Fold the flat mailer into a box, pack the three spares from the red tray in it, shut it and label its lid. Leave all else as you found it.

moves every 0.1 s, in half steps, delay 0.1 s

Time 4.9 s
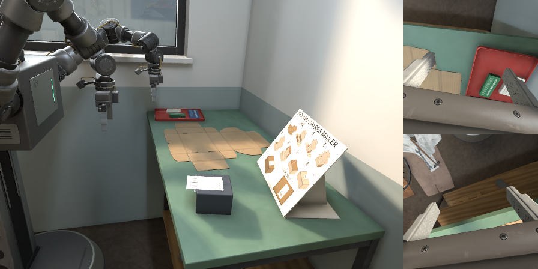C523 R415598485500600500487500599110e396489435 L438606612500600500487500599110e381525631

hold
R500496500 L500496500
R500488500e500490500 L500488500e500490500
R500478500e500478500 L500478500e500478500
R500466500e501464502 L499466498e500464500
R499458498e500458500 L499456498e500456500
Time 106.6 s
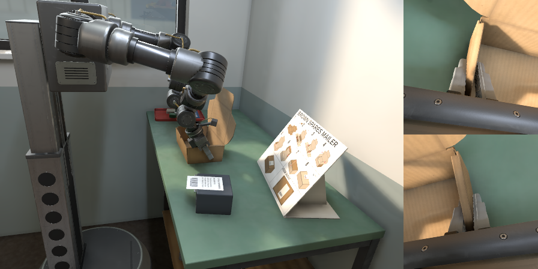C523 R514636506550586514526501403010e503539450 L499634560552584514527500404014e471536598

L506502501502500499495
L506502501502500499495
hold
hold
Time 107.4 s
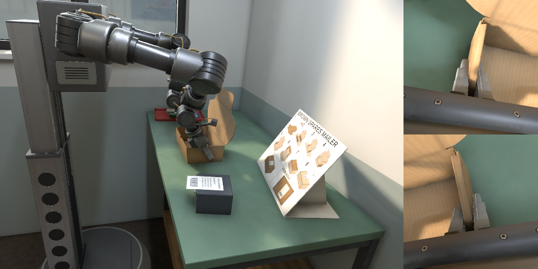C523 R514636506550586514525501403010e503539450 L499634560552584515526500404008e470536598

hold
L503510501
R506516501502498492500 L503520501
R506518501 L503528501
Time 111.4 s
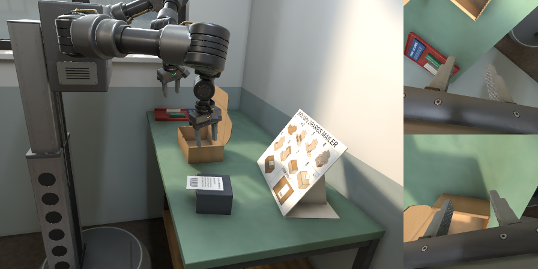C523 R507609482509599513414514451060e499518416 L466581550497592538417519447050e465478572

R510488460500568529500 L489486498502514513500e488480489
R508492476500544519500 Le495492492
R503498491500518507500
hold
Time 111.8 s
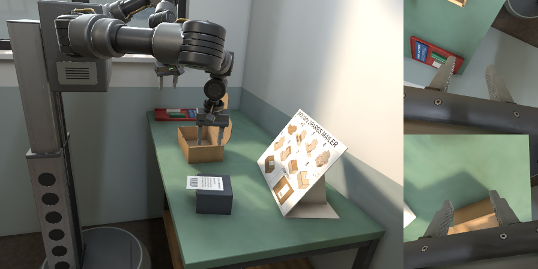C523 R509606474496599514400497495060e496517410 L463576549491591541408508461050e463474569

L498500501500500500500
R498500501 L498500501
R498500501500500500500
hold
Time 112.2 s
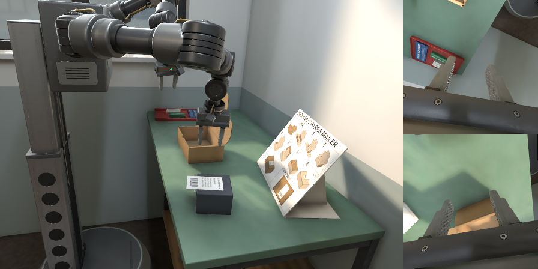C523 R509606474496599513400497495060e496517410 L462576549491591541408508461050e463474569

L498500501
R500500500 L496500501
hold
hold
hold
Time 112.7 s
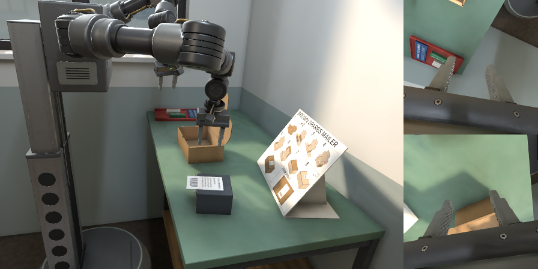C523 R509606474496599513400497495060e496517410 L462576549491591541408508461050e463474569

B497500500
B487500500
B471500500
B457500500
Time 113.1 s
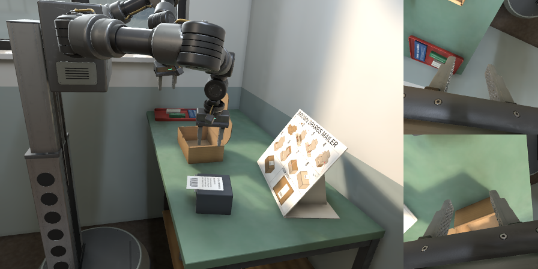C523 R508607474496599513400496495060e494517410 L461576549490591541408507461050e461474569

B449500499
B450500499
B457500499
B468500499
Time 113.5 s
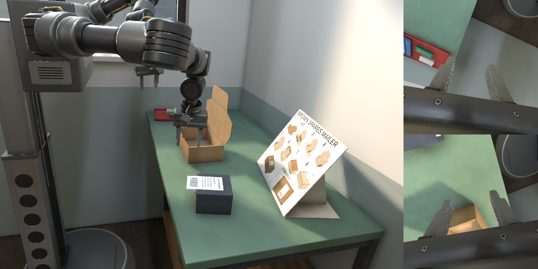C523 R487606469497599513400497495060e475517405 L439575544491591541408508461050e442474564

L518506505 B486500500
B498500504
B502500511
B501500520
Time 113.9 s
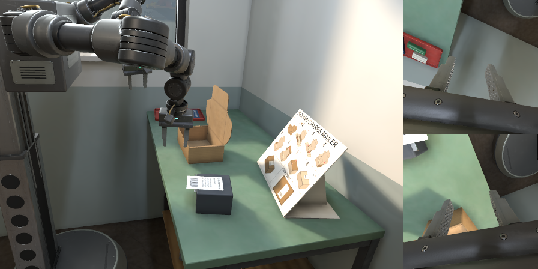C523 R480607468496599513400497495060e468517404 L433576542490591541408508461050e433474563

B500500529
L492498503 B499500536
R498498504 B499500542
B500500549
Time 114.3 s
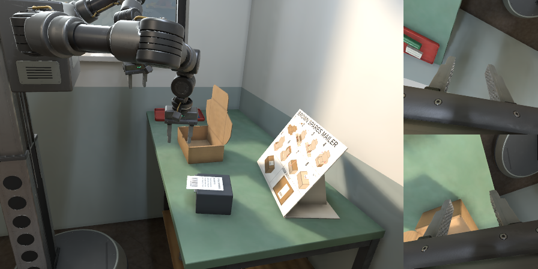C523 R482606477495599513401497487060e474517412 L429576548487591540411508454050e429474569

B501500556
L499500503 B500500561
R498500504 B500500567
R495498503 B500500570
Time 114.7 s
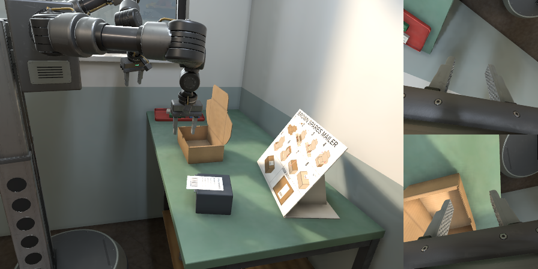C523 R485607503493599512405497469060e491517442 L419576563480591537422508438050e413474584

B500500575
B500500577
B500500582
B500500582
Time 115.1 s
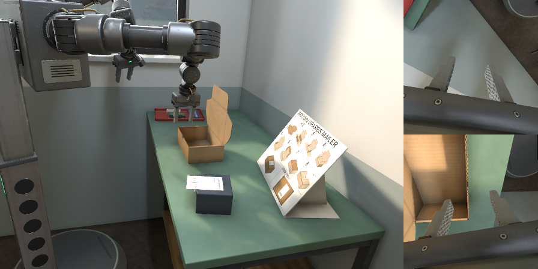C523 R480607535490599510415497448060e501517477 L403576578472591532438508422050e392474597

R498498501 B500500582
B500500583
B500500582
B500500581
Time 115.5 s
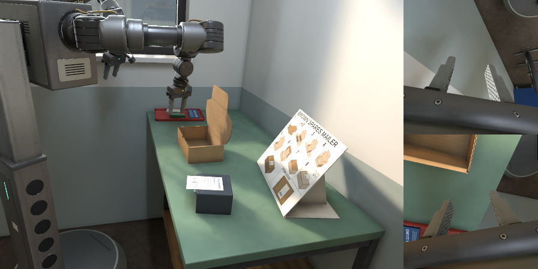C523 R470606563488599508428497431060e503517506 L385576588466591525456508410050e373474604

B501500579
B501500576
B500500571
B500500566
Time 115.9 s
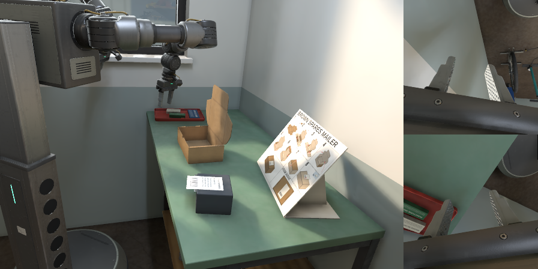C523 R453606590487599505447497415060e498517543 L364576594461591516479508403050e348474607

B500500560
B500500556
R502500499 L502500499 B500500549
B500500541
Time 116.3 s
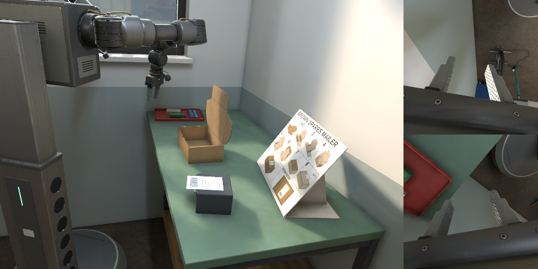C523 R432606609486599502465497406060e486517575 L345576595458591507499508400050e326474604

R502500499 B500500535
B500500527
B500500519
R503500498 B500500510
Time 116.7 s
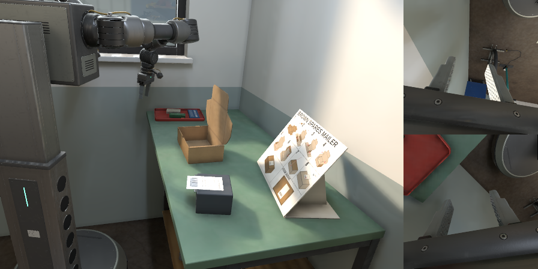C523 R423606616486599500474497404060e480517584 L337576595458591504508508401050e318474602

R503500498 L503500501
hold
hold
hold
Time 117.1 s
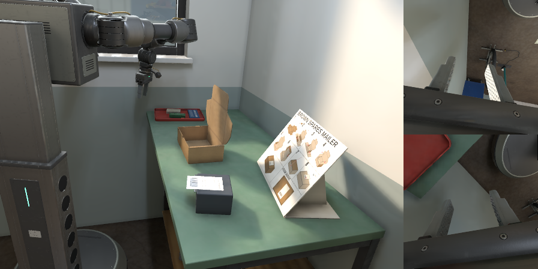C523 R421607618486599500476497403060e479517587 L335576594458591503510508401050e316474601

hold
R534504516502514499520
R571508532503530498500
R598512544503540498500
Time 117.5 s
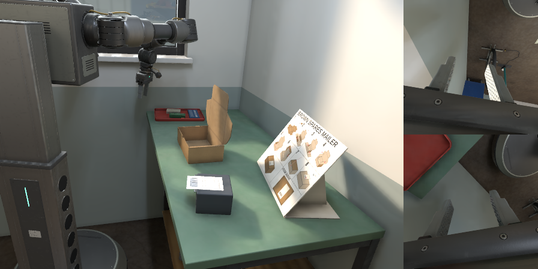C523 R425607619487599502470498405071e482518584 L335576595458591503510508401050e317474601

R607512547504542499500
R607514547504544499500
R608512549506546498500e526502471
R606512550506546498500
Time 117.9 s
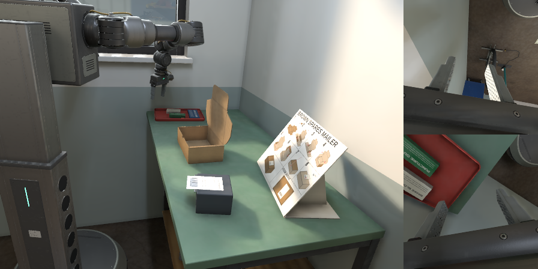C523 R443609628488599507447500415080e487520578 L336576594458591503510508401050e317474601

R606510550507544500500
R608512549508544502500
R608512549508544502500
R608514549507544503500
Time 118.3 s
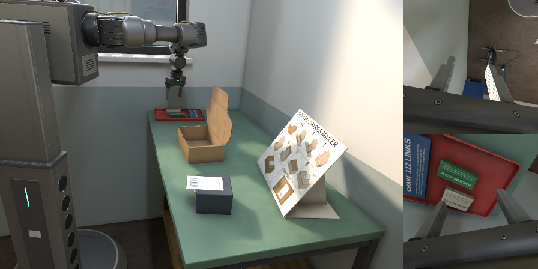C523 R465612638491599514423502436080e490521574 L335576595458591503510508401050e317474601

R606516550507544503500
R594534546508548505500
R576552539510548505500
R547570524509544506500
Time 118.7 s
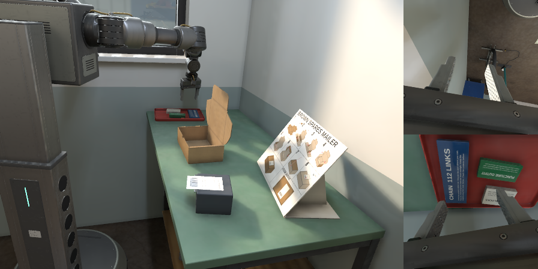C523 R488617648494597522406502467080e488528576 L335576594458591503510508401050e317474601

R519570511508534505500
R501548502505520504500
R497518499503508501500
hold
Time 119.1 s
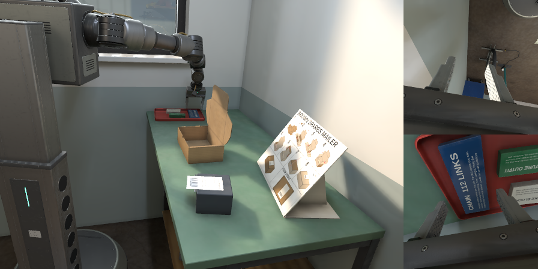C523 R492628650496596527401500487080e487535576 L336576595458591503510508401050e317474601

hold
hold
hold
hold
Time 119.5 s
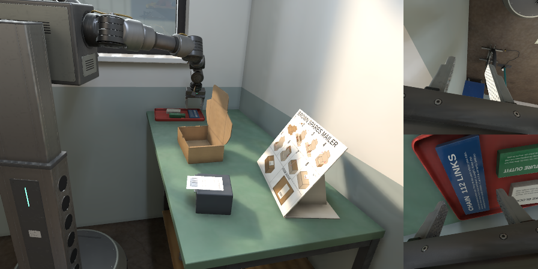C523 R492628650497596527401500487080e487535576 L335576594458591503510508401050e317474601

R499498498e502492499
hold
hold
hold
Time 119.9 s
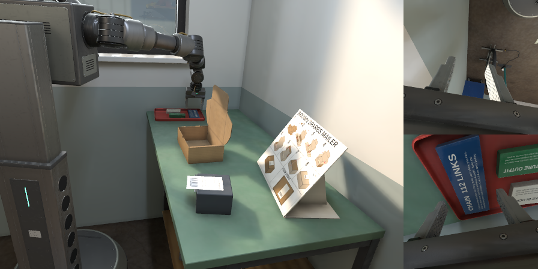C523 R492628650497596527401500487080e487534576 L335576595458591503510508401050e317474601

hold
R500522500500500500497
R500542500500498500500
R500550500500498500497
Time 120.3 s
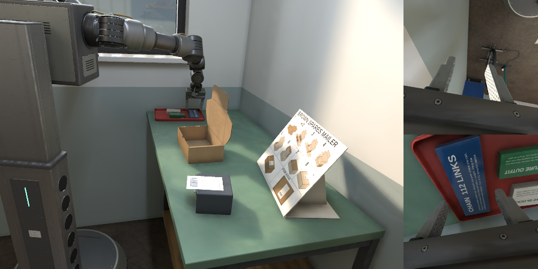C523 R492631650496596527401500487077e487535576 L335576594458591503510508401050e317474601

R498540501
R500528500
R499518498
hold
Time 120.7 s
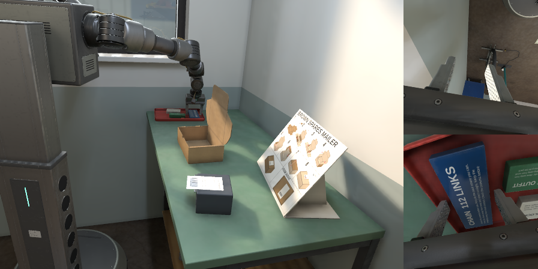C523 R492638650496596527401500486074e484540578 L335576595458591503510508401050e317474601

R500502500
hold
R500500500500500500497
R500498500500500500497
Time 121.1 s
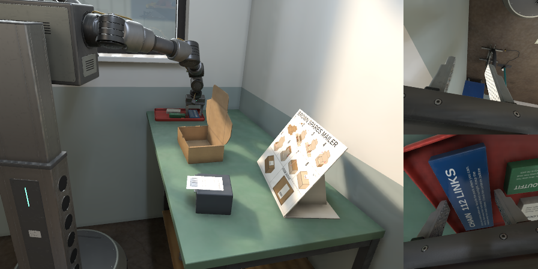C523 R492639650496596527401500486074e483541578 L335576595458591503510508401050e317474601

hold
R499498498500500500497
hold
R498500501500500500497
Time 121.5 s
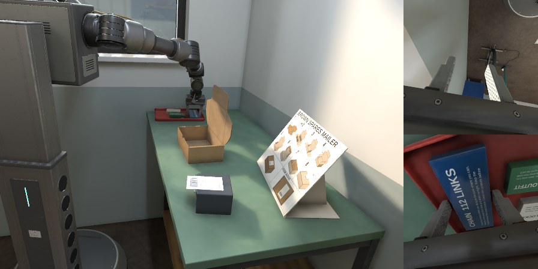C523 R492639650496596527401500486068e483541578 L335576594458591503510508401050e317474601

hold
R500500500500500500497
hold
R499500498500500500497
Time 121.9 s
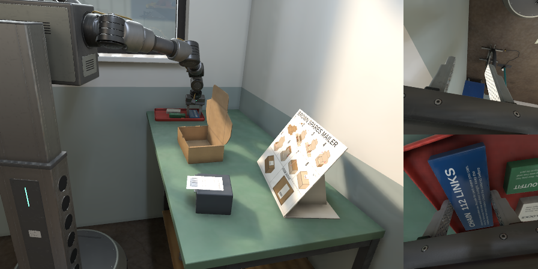C523 R492639650496596527401500486062e483541578 L335576595458591503510508401050e317474601

hold
R500500500500500500497
hold
R500500500500500500497
R500500500500500500497
R500500500500500500497
R500500500500500500497
R500500500500500500497
R500500500500500500497
R500494500500500500497
R500464500500498500497
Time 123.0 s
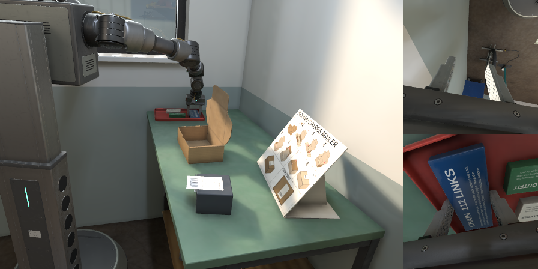C523 R492639650496596527401500486059e483541578 L335576594458591503510508401050e317474601

R499430498
R496402491502498499500
R494392476501498497497e544430462
R487408447501496497497
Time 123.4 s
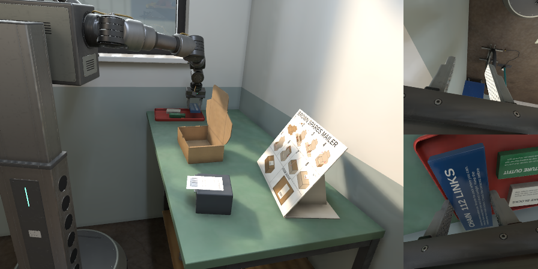C523 R492626649496596528401501485059e488534575 L335576595458591503510508401050e317474601

R481434419500496500497
R478464397500496500497
R476482389500496500497
R474492386500496500497
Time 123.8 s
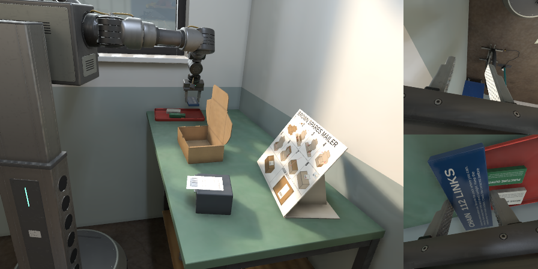C523 R489614633497596528402502483059e499525560 L335576595458591503510508401050e317474601

R472494387500496500497
R473492389500498500497
R473494389500498500497
R475494388500496500497
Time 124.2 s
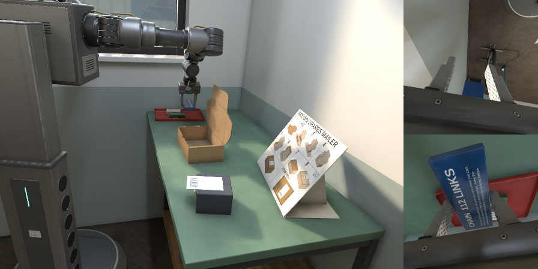C523 R484613610497596528402503481059e506524540 L335576595458591503510508401050e317474601

R476494387500496500497
R485496386500496500497
R494496385500496500497
R509498385499496498497e496486388 Le498500501
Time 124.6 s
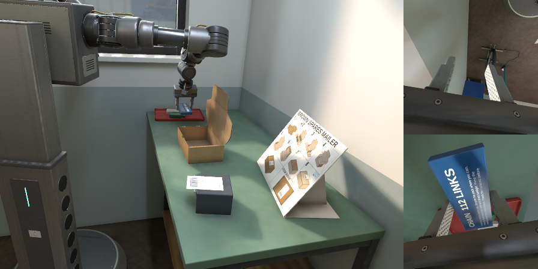C523 R480612588497596528402503478059e509522521 L335576595458591503510508401050e317474601

R521500389e489484383
R529502391500498500500e480484374
R536502391500498500500e473482374
R538500394500498500500e465482380
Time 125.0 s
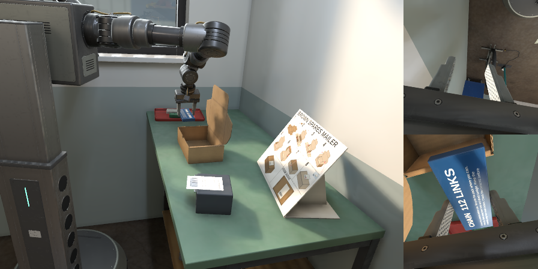C523 R484612566497596528403504476059e508519498 L335576595458591503510508401050e316474601

R538500394499496498500e459482389
R538502394e453484395
R537502399501498497500
R534502409
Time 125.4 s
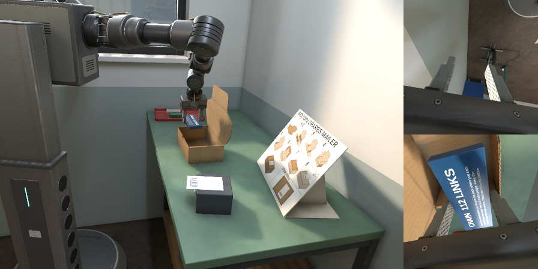C523 R492613544497596527404504474059e500515475 L335576594458591503510508401050e316475601

R528500425502498499500
R517498456
R505498482
hold
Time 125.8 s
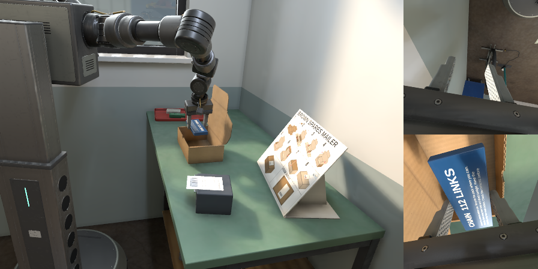C523 R497613532497596528404505473059e491512461 L335576594458591503510508401050e317475601

hold
R500498500500500500497
R502504499500500500497
R509532496500500500497
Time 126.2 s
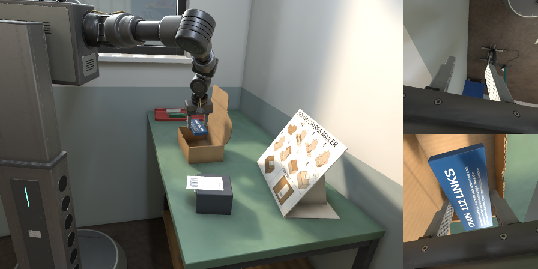C523 R497614532497596528404505473059e491512461 L335576595458591503510508401050e317475601

R517564496500500500497
R517584496e516552521 Le502500499
R513588498
R504576499
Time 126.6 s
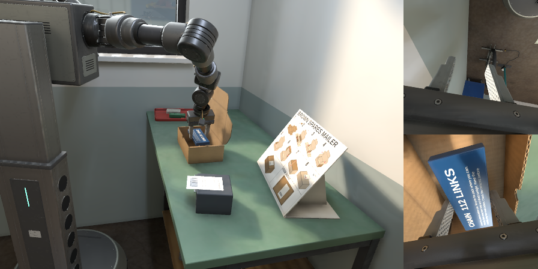C523 R500627531497596528404505473059e494518464 L335576595458591503510508401050e317474601

R501558497
R496536498500502500497
R496522498
R498508501
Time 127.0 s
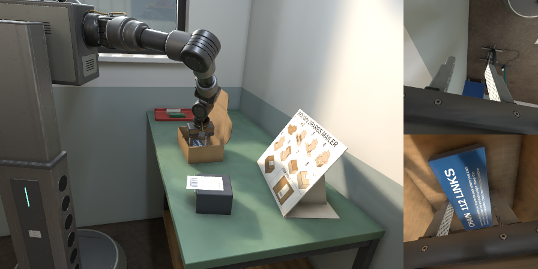C523 R500638531497596528404505474059e496526469 L335576594458591503510508401050e317474601

R500502500500500500510
hold
hold
hold
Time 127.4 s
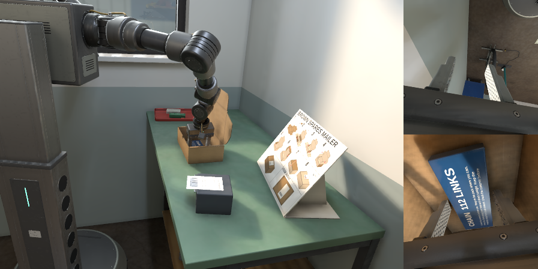C523 R500639531497596528404505474069e496527469 L335576594458591503510508401050e317474601

R499500498
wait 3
R497464499
R494428499e487456473
R490398499e483444466
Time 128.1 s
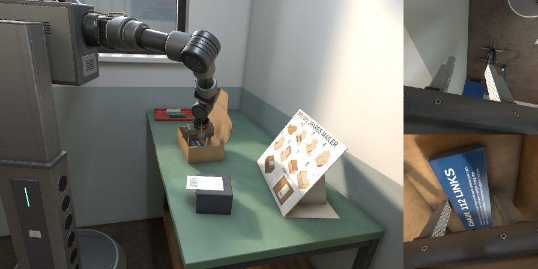C523 R500637531497596528404505474069e496525468 L335576595458591503510508401050e317474601

R487392506e480442470 Le500500500
R479402530e496454498
R472424559500502500500e516468528
R466456587498504501500e538492561
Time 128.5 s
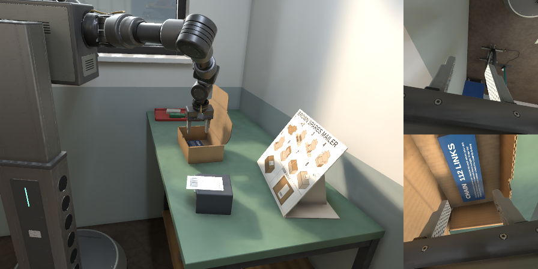C523 R497615534497596528404505474069e494513465 L335576594458591503510508401050e317474601

R461484602499506503500e548514585
R458498611499506503500
R458500608500506500500
R458502608500506500500
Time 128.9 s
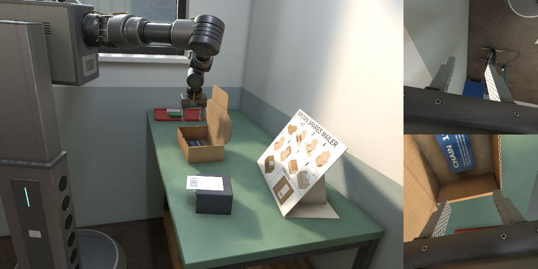C523 R490612552497596528403504477069e502515479 L335576595458591503510508401050e317474601

R458502608501506502500
R459502610501506502500
R461502609498506501535
R464502609498506501500
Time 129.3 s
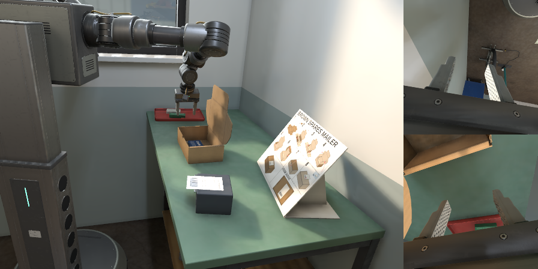C523 R482612573498596528402503482069e509519504 L335576594458591503510508401050e317474601

R468502612501506502500
R470502612
R473502613500504500500e484508618
R475502612500506500500e474506617
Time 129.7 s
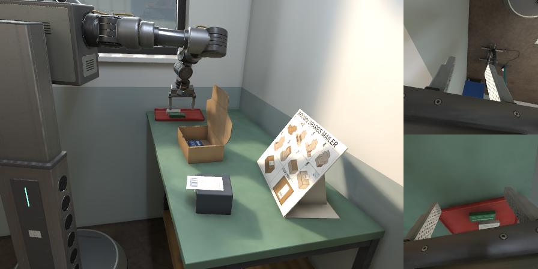C523 R476613596498596528401502485104e509524529 L335576595458591503510508401050e317474601

R475502612500506500500e469502611
R475504612501506502500
R475502612501506502500
R475502612501506502500
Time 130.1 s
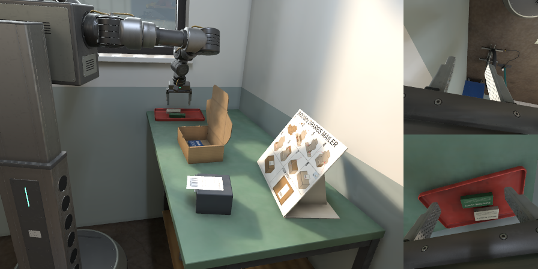C523 R471614618499596527401502489104e503525551 L335576595458591503510508401050e317474601

R473502613500506500500
R475504612500506500500
R475508612500506500500e433508591
R478526598500506500500e432514580
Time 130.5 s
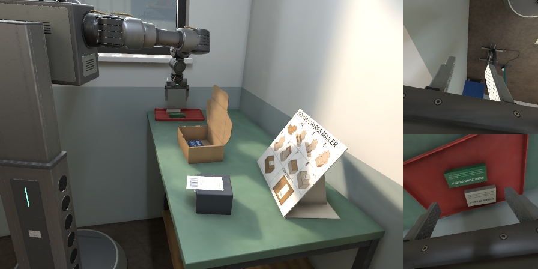C523 R466614641499596527400501493104e492527571 L335576594458591503510508401050e317474601

R481546581501506502500e435526569
R488566548503506501500
R499568517502504499500
R504546499
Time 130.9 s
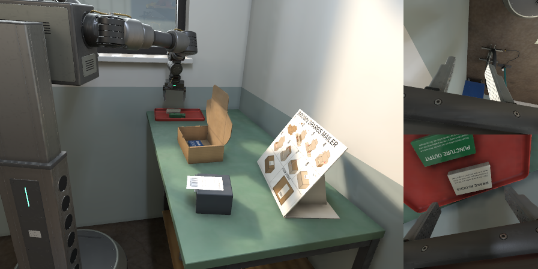C523 R461625658499596527400500498104e478534585 L335576595458591503510508401050e317474601

R503520498
hold
hold
R499498498
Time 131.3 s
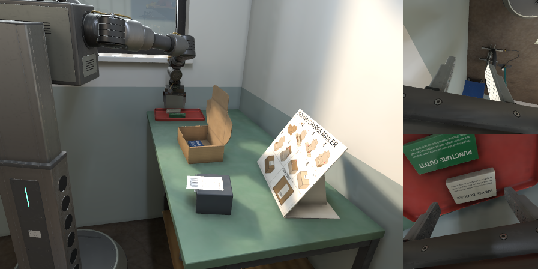C523 R462629658499596527400500498104e478535586 L335576594458591503510508401050e317474601

hold
hold
R496520505500498500497
R494540509500496500500
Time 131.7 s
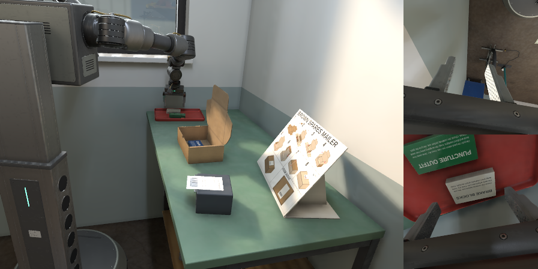C523 R462629658500596528400500498104e478535585 L335576595458591503510508401050e317474601

R494550509
R498540504
R498528501
R502516499
